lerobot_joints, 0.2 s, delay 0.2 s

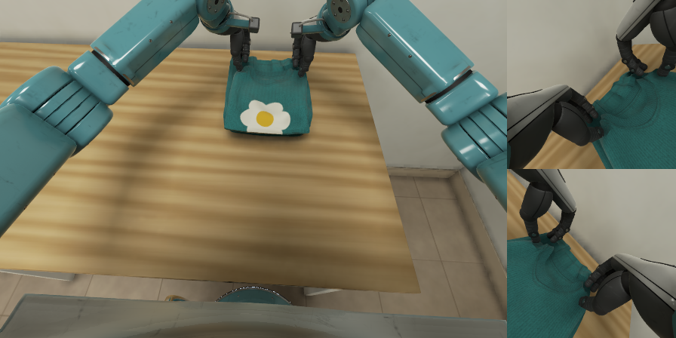R joints 78 17 -56 72 42 -74 35, 679 -87 903, -1 8 -100, 98 18 0, 20, tips 15 29 124, 21 64 126, 4 64 125. L joints 81 10 -56 63 41 -72 33, 693 59 902, -1 -7 -100, -98 19 0, 19, tips 15 -30 124, 21 -64 125, 4 -64 125. Torso joints 230. Base. Camera 168 3 1267, 51 2 -86, 5 -100 0
{"right_j1.pos": 78.5, "right_j2.pos": 16.8, "right_j3.pos": -55.5, "right_j4.pos": 72.1, "right_j5.pos": 42.4, "right_j6.pos": -73.7, "right_j7.pos": 35.0, "right_grip.pos": 21, "right_thumb_x.pos": 15.0, "right_thumb_y.pos": 29.0, "right_thumb_z.pos": 124.3, "right_index_x.pos": 20.9, "right_index_y.pos": 64.2, "right_index_z.pos": 125.5, "right_middle_x.pos": 4.1, "right_middle_y.pos": 64.4, "right_middle_z.pos": 125.1, "left_j1.pos": 80.5, "left_j2.pos": 10.2, "left_j3.pos": -55.6, "left_j4.pos": 63.1, "left_j5.pos": 40.9, "left_j6.pos": -71.8, "left_j7.pos": 32.6, "left_grip.pos": 20, "left_thumb_x.pos": 15.0, "left_thumb_y.pos": -29.8, "left_thumb_z.pos": 124.3, "left_index_x.pos": 21.1, "left_index_y.pos": -64.2, "left_index_z.pos": 125.4, "left_middle_x.pos": 4.1, "left_middle_y.pos": -64.3, "left_middle_z.pos": 125.1, "t1.pos": 230.0, "forward.pos": 0.0, "left.pos": 0.0, "turn_left.pos": 0.0}

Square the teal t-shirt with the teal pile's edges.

{"right_j1.pos": 76.3, "right_j2.pos": 19.0, "right_j3.pos": -56.3, "right_j4.pos": 79.3, "right_j5.pos": 36.1, "right_j6.pos": -71.3, "right_j7.pos": 39.2, "right_grip.pos": 30, "right_thumb_x.pos": 15.0, "right_thumb_y.pos": 24.2, "right_thumb_z.pos": 124.4, "right_index_x.pos": 21.0, "right_index_y.pos": 69.2, "right_index_z.pos": 125.6, "right_middle_x.pos": 4.1, "right_middle_y.pos": 69.2, "right_middle_z.pos": 125.3, "left_j1.pos": 78.1, "left_j2.pos": 13.3, "left_j3.pos": -56.4, "left_j4.pos": 72.1, "left_j5.pos": 35.0, "left_j6.pos": -70.0, "left_j7.pos": 37.5, "left_grip.pos": 31, "left_thumb_x.pos": 15.0, "left_thumb_y.pos": -24.0, "left_thumb_z.pos": 124.3, "left_index_x.pos": 21.1, "left_index_y.pos": -69.1, "left_index_z.pos": 125.6, "left_middle_x.pos": 4.1, "left_middle_y.pos": -69.3, "left_middle_z.pos": 125.3, "t1.pos": 230.0, "forward.pos": -0.2, "left.pos": 0.0, "turn_left.pos": 0.0}
